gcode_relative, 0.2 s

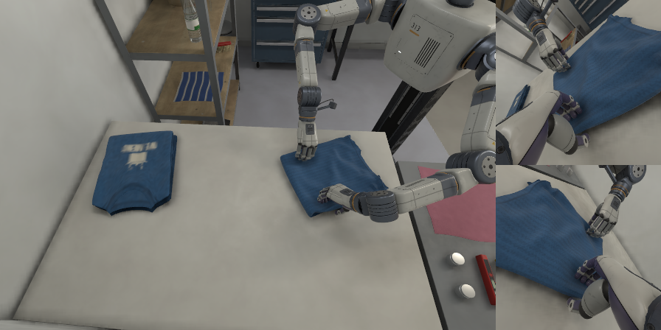R 601 28 825, 16 -6 -99, 33 95 0, 39, tips 15 20 124, 21 75 125, 4 74 125, -12 73 122, -28 75 109. L 650 269 825, 17 -1 -98, 6 100 0, 40, tips 15 -20 124, 21 -75 125, 4 -74 125, -12 -75 122, -28 -77 110. Base. Camera 1064 439 1641, -24 -48 -84, -88 48 -2

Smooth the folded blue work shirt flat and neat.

T1 G91 G1 X0.4 Y1.9 Z-0.7 A0.0 B0.0 C0.0 S31.7
T1 M100 (thumb) 0.1 2.2 0.0
T1 M100 (index) -0.1 -2.7 0.0
T1 M100 (middle) 0.0 -3.6 0.0
T1 M100 (ring) 0.0 -4.5 0.0
T1 M100 (little) -0.1 -4.7 0.0
T2 G91 G1 X-0.4 Y-1.7 Z0.0 A0.0 B0.0 C0.0 S32.0
T2 M100 (thumb) 0.1 -2.5 0.0
T2 M100 (index) -0.1 3.1 0.0
T2 M100 (middle) 0.0 3.7 0.0
T2 M100 (ring) 0.0 4.7 0.1
T2 M100 (little) 0.0 3.1 0.0
